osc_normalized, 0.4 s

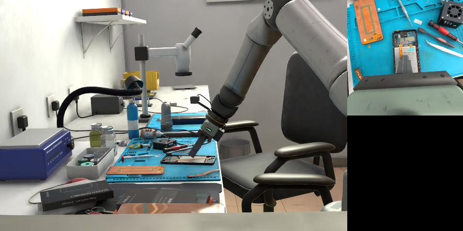R 386 -574 831, 56 -9 -83, -15 -99 0, 0. Camera 344 693 1195, 8 -98 -19, -100 -7 -4

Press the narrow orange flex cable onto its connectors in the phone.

[-0.002, 0.000, -0.033, 0.000, 0.000, 0.000, 1.00]
